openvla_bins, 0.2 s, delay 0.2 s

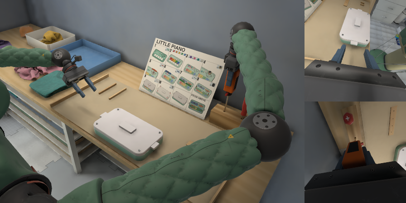R 339 -89 1082, -1 81 59, -63 46 -63, 42. L -296 -46 1174, 63 77 -7, -63 45 -63, 56. Camera 802, 1 -81 -59

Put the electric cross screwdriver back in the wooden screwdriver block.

128 144 140 128 128 128 74 128 128 128 128 128 128 131
